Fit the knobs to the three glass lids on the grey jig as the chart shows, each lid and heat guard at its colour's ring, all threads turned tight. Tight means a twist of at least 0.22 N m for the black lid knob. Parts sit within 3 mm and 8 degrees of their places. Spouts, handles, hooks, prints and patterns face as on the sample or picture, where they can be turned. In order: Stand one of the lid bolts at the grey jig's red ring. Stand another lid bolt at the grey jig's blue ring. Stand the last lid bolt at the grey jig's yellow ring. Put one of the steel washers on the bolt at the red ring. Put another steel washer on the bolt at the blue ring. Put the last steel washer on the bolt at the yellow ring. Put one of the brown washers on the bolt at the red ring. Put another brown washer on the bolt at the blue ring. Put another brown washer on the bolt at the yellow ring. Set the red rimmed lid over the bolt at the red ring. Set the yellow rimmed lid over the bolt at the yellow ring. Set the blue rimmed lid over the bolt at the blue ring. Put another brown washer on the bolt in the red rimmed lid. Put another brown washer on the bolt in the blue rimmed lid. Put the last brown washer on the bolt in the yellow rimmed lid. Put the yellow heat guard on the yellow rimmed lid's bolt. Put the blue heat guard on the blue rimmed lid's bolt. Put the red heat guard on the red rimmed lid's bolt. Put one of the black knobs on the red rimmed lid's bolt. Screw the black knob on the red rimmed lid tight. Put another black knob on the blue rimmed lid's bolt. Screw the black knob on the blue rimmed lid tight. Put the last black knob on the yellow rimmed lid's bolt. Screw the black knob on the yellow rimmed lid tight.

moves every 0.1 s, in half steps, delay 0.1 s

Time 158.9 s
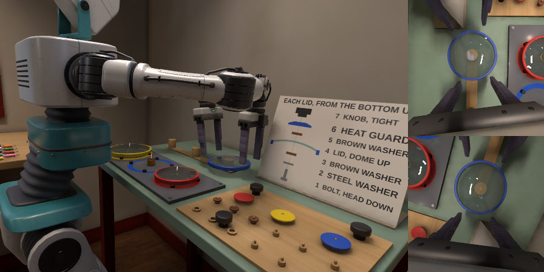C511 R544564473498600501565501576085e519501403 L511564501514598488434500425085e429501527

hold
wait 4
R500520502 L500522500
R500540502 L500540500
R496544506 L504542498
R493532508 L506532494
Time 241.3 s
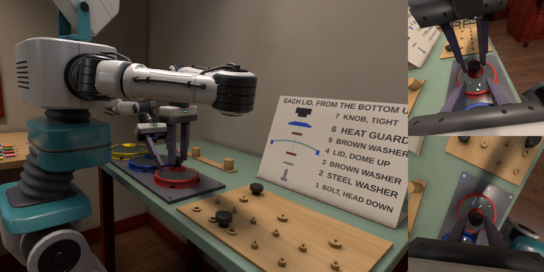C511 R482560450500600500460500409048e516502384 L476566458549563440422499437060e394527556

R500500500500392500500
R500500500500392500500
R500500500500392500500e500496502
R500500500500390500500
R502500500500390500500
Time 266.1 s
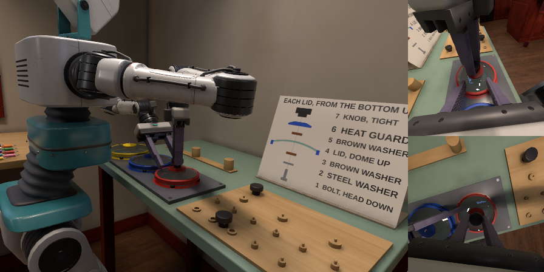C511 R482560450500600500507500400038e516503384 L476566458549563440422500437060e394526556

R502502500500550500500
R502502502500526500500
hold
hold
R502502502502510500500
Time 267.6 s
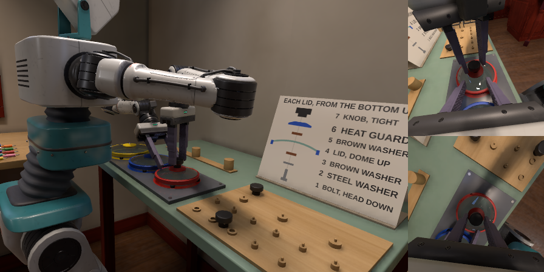C511 R482561450500600500452500412048e516503384 L476565458548564440422500437060e394526556

L500478500
L500486500
hold
hold
hold
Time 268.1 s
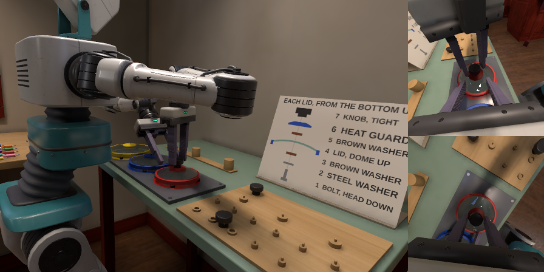C511 R482560450500600500451500413048e516503384 L476562458548564440422500437060e395524556

hold
hold
hold
hold
hold
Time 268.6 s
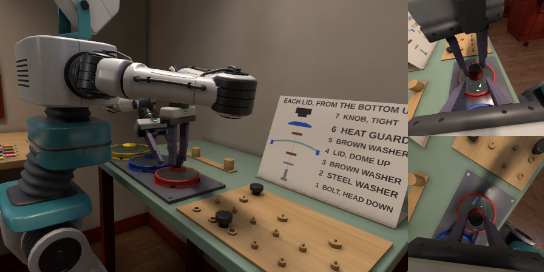C511 R482560450500600500451500413048e516503384 L476562458548564440422500437060e395524556

hold
hold
hold
hold
hold
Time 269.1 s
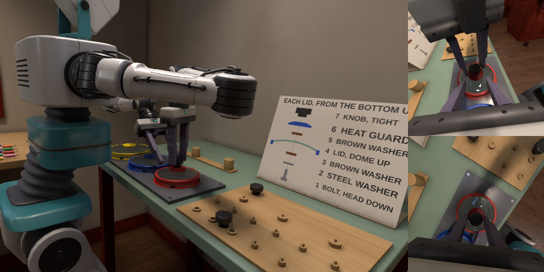C511 R482560450500600500451500413048e516503384 L476562458548564440422500437060e395524556

hold
hold
hold
hold
hold
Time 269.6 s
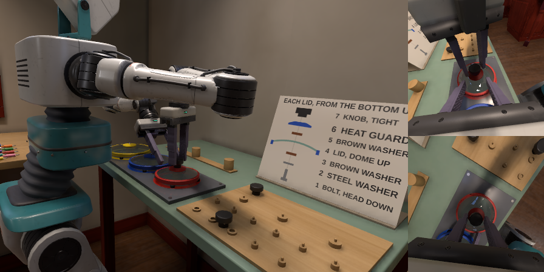C511 R482560450500600500451500413048e516503384 L476562458548564440422500437060e395524556

hold
hold
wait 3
R500500500500500500485 L487496515
L473494534
R498500502500496500500 L456490555
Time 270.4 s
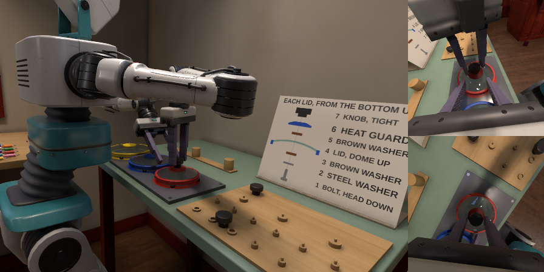C511 R482561450500600500451500413048e516503384 L474562460548564441422500437060e394524557

R498500502500490500500 L445486568
R500500502500482500500 L438484575
R500500502500478500500 L436486577
R500500500500482500493 L436486577
R500500500500486500516 L436486577
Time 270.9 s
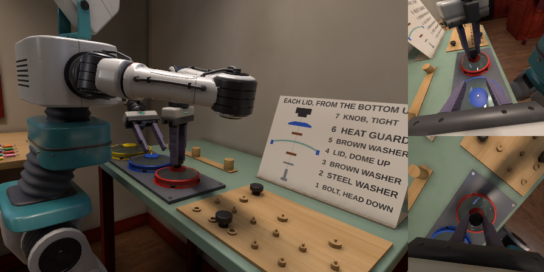C511 R482561450500600500465500406038e516503384 L456558482549564441423500437060e364516568

R500500500500492500500 L436486575
R500500500500496500500 L438486571
R500500500500496500500 L451488558
R500500500500496500500 L467492540
L482498521
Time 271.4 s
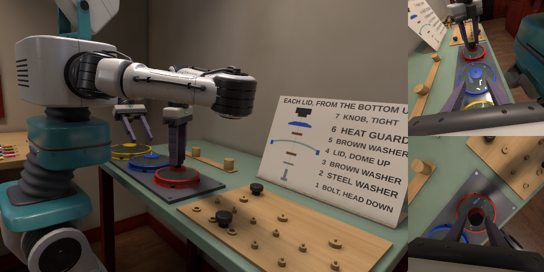C511 R482560451500600500470500405054e516503384 L443554498549564441423501437060e342511567

R500496500
R502480496500496500500 L500500500
R509462491500490500500 Le504492502
R518464477500480500500
R527476466500470500500
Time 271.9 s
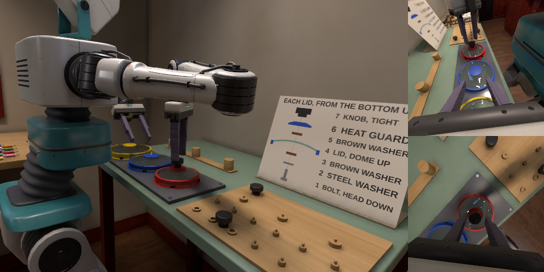C511 R483555449500600501476501403054e515501383 L441554500548564441422500437060e338509567

R531488460500466500500
R531496458498464500500
R529500460498464500500
R529500460500464500500
R527500462500462500500
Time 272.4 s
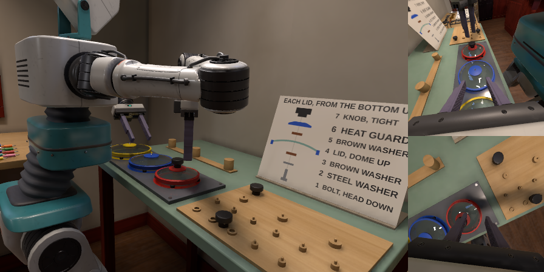C511 R492553437500600501512501401054e507498364 L441554500548564441422500437060e338509567

R525500462500462500500
R523500464500464500500
R519500463498464500500
R517500463498464498500
R517500463500464498500
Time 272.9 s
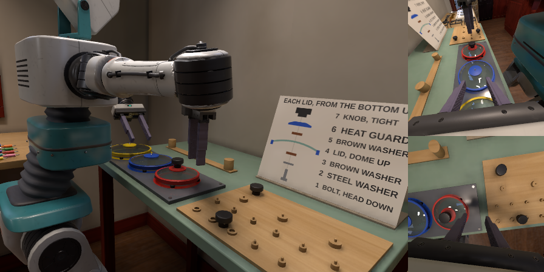C511 R498553427500600500545500411054e499496352 L441554500548564441422500437060e339509567

R515500465500462500500
R515500465500462500500
R515502465500464500500
R513502465498464500500
R513500465498464500500
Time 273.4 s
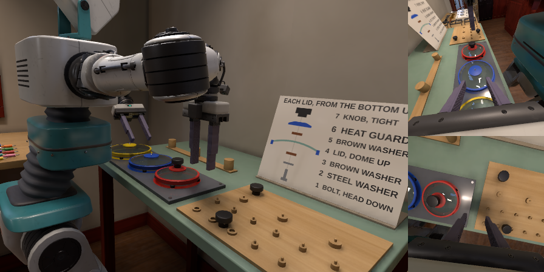C511 R502553418499600501571501429054e491494345 L441554500548564441422500437060e339509567

R513500465500464500500e469498480
R513500465500464500500e468502477
R515500465500464500500
R513500467500464500500
R513500467500462498500
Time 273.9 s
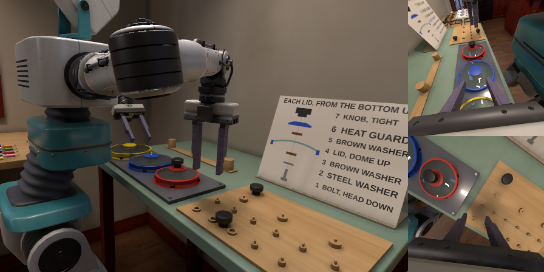C511 R506553409499600500590501457054e482493339 L441554500548564441422500437060e339509567

R513500465498462498500
R515498465498464500500
R515500465500464500500
R513500465500464500500
R513500465500464500500
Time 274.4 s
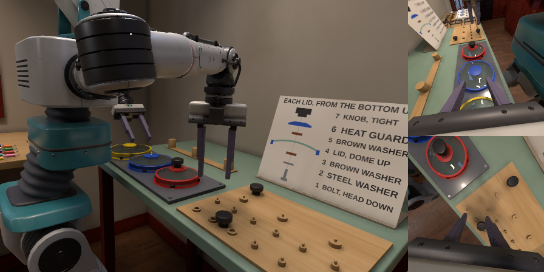C511 R510553398499600500600501494054e472491334 L441554500548564441422500437060e339509567

R513500467500464500500
R513500467500464500500e481506492
R513500465500462500500
R515502465500462498500
R513508467498464498500
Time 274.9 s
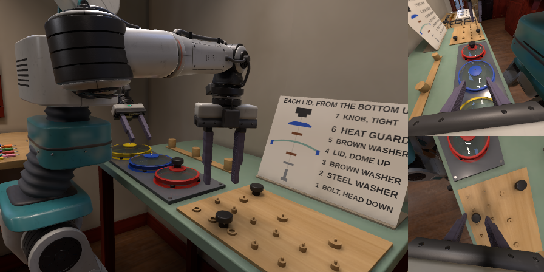C511 R513553390499600500597501526054e467491331 L441554500548564441422500437060e338508567

R510528475498474500500
R507546483500482500500
R505540490
R500524496
R500510500
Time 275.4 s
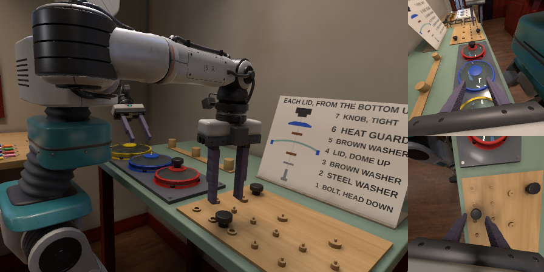C511 R515561385500600500590500543054e463490330 L441554500548564441422500437060e339509567

hold
hold
hold
R500514502
R500528502
R500536500e506506502
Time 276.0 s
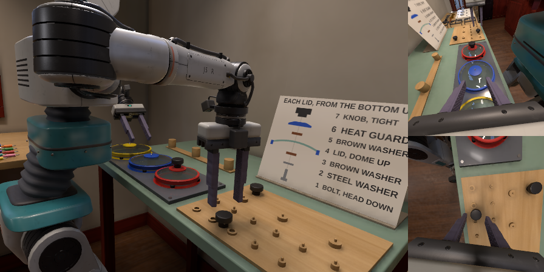C511 R515564385500600500590500543054e464490331 L441554500548564441422500437060e339509567

R500538500
R500530500
R500520500
R500510500
hold
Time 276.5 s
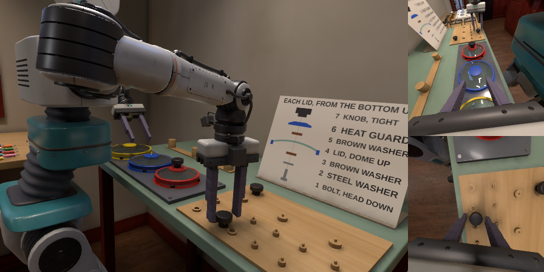C511 R515571385500600500590500543054e465491331 L441554500548564441422500437060e339509567

hold
R500500500500500500478
hold
hold
hold
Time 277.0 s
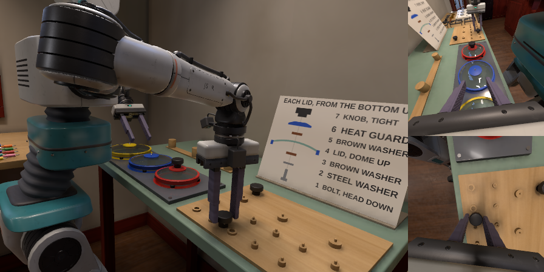C511 R515572385500600500590500543038e465490331 L441554500548564441422500437060e339509567

hold
hold
R500486500
R500468500500500500490
R500442500
R498422506500498500500e498506500
